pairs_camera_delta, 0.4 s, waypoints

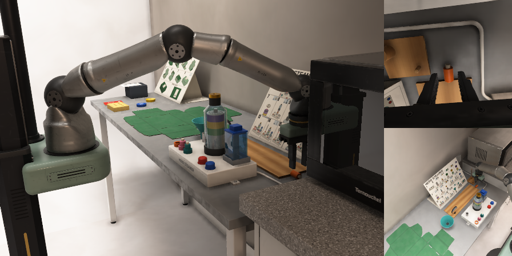R 313 102 1181, 3 95 31, -91 16 -38, 34. Base. Camera 491, -4 -96 -28

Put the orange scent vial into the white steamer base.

position x=+1 y=+31 z=+9
